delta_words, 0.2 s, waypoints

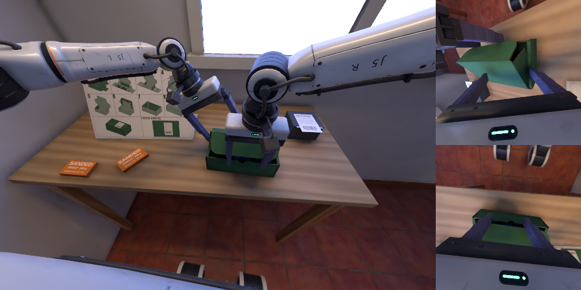R 85 353 260, 2 100 10, -99 1 14, 90. L 21 326 367, 51 85 -7, -85 52 12, 119. Base. Head 8 47. Camera 1245, 0 73 68, 100 0 0

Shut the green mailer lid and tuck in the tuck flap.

R right 2 down 1 away 15 tipaway 0 close 1 L down 5 tipaway 0 open 1 B500500500
